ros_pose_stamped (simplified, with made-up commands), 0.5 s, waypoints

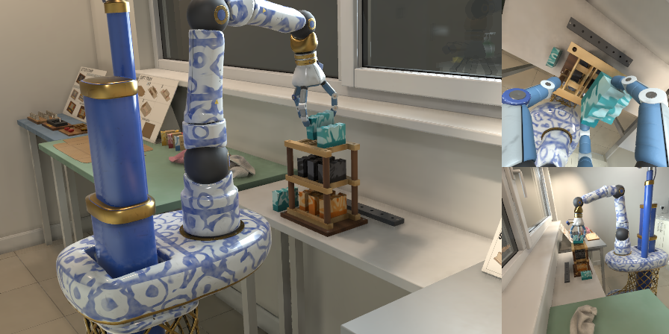R 441 59 302, 12 0 -99, 0 -100 0, 86, tips 0 -50 147, 45 25 147, -45 25 146. Base. Camera -615 -1195 627, 53 80 -27, 82 -57 -5
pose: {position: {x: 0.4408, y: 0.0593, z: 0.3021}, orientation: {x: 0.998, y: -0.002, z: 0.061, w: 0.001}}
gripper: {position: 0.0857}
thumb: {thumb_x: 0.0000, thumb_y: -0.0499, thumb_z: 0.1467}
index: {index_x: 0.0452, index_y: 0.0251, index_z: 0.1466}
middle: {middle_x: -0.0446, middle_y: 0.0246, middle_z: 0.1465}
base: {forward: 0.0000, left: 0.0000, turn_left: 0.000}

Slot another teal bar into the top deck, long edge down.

pose: {position: {x: 0.4407, y: 0.0588, z: 0.2994}, orientation: {x: 0.998, y: -0.002, z: 0.062, w: 0.002}}
gripper: {position: 0.0711}
thumb: {thumb_x: 0.0000, thumb_y: -0.0501, thumb_z: 0.1470}
index: {index_x: 0.0272, index_y: 0.0233, index_z: 0.1447}
middle: {middle_x: -0.0275, middle_y: 0.0234, middle_z: 0.1444}
